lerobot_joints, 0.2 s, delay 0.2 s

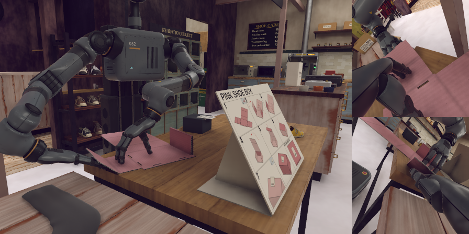R joints 5 52 3 66 100 -93 -102, 419 -476 774, 4 21 -98, 15 97 21, 26, tips 58 103 74, 33 140 100, 6 151 104, -22 144 97. L joints 62 -1 -74 67 74 -49 -25, 445 -268 819, 0 0 -100, 13 99 0, 96, tips 17 13 122, 29 -105 124, 6 -106 125, -18 -107 121. Torso joints 676. Base. Camera 1129 -695 1119, -72 66 -20, 67 74 1
{"right_j1.pos": 5.2, "right_j2.pos": 52.1, "right_j3.pos": 3.3, "right_j4.pos": 66.4, "right_j5.pos": 100.0, "right_j6.pos": -92.9, "right_j7.pos": -102.3, "right_grip.pos": 27, "right_thumb_x.pos": 58.5, "right_thumb_y.pos": 103.1, "right_thumb_z.pos": 74.1, "right_index_x.pos": 32.9, "right_index_y.pos": 139.7, "right_index_z.pos": 100.5, "right_middle_x.pos": 5.6, "right_middle_y.pos": 150.6, "right_middle_z.pos": 104.4, "right_ring_x.pos": -21.9, "right_ring_y.pos": 144.2, "right_ring_z.pos": 97.3, "left_j1.pos": 62.0, "left_j2.pos": -0.8, "left_j3.pos": -74.2, "left_j4.pos": 67.4, "left_j5.pos": 73.9, "left_j6.pos": -49.2, "left_j7.pos": -25.3, "left_grip.pos": 100, "left_thumb_x.pos": 17.1, "left_thumb_y.pos": 12.8, "left_thumb_z.pos": 121.9, "left_index_x.pos": 28.9, "left_index_y.pos": -104.6, "left_index_z.pos": 124.0, "left_middle_x.pos": 5.6, "left_middle_y.pos": -105.9, "left_middle_z.pos": 124.8, "left_ring_x.pos": -18.0, "left_ring_y.pos": -107.3, "left_ring_z.pos": 121.0, "t1.pos": 676.2, "forward.pos": 0.0, "left.pos": 0.0, "turn_left.pos": 0.0}

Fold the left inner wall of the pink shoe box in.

{"right_j1.pos": 5.6, "right_j2.pos": 52.1, "right_j3.pos": 3.1, "right_j4.pos": 66.1, "right_j5.pos": 100.0, "right_j6.pos": -93.0, "right_j7.pos": -102.4, "right_grip.pos": 29, "right_thumb_x.pos": 58.0, "right_thumb_y.pos": 102.8, "right_thumb_z.pos": 73.9, "right_index_x.pos": 33.4, "right_index_y.pos": 142.3, "right_index_z.pos": 96.9, "right_middle_x.pos": 5.6, "right_middle_y.pos": 156.1, "right_middle_z.pos": 97.3, "right_ring_x.pos": -22.0, "right_ring_y.pos": 144.2, "right_ring_z.pos": 97.2, "left_j1.pos": 62.6, "left_j2.pos": -2.5, "left_j3.pos": -74.8, "left_j4.pos": 64.7, "left_j5.pos": 74.5, "left_j6.pos": -50.3, "left_j7.pos": -25.7, "left_grip.pos": 100, "left_thumb_x.pos": 17.2, "left_thumb_y.pos": 12.8, "left_thumb_z.pos": 122.1, "left_index_x.pos": 28.7, "left_index_y.pos": -106.1, "left_index_z.pos": 124.2, "left_middle_x.pos": 5.6, "left_middle_y.pos": -111.9, "left_middle_z.pos": 124.8, "left_ring_x.pos": -17.6, "left_ring_y.pos": -107.4, "left_ring_z.pos": 121.1, "t1.pos": 675.8, "forward.pos": 0.0, "left.pos": 0.0, "turn_left.pos": 0.0}
